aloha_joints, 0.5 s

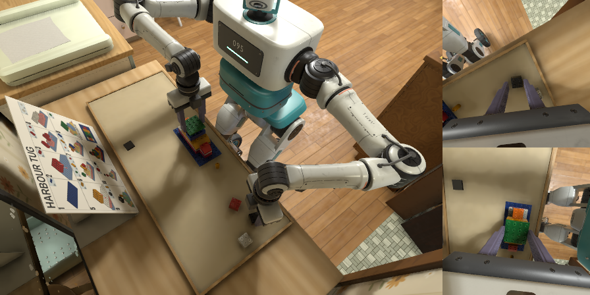R joints 105 12 -94 107 -76 85 8, 349 12 109, 0 0 -100, -100 8 0, 63. L joints 85 78 -84 114 -90 92 13, 385 380 54, 0 0 -100, 39 92 -1, 42. Torso joints 264. Base. Camera 638 489 816, -36 -40 -84, -77 64 2
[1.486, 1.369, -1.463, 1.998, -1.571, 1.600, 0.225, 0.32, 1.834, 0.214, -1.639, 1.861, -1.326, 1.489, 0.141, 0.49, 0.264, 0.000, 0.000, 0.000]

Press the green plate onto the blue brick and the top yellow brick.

[1.485, 1.369, -1.463, 1.999, -1.571, 1.600, 0.225, 0.32, 1.824, 0.212, -1.648, 1.860, -1.337, 1.480, 0.140, 0.41, 0.264, 0.000, 0.000, 0.000]
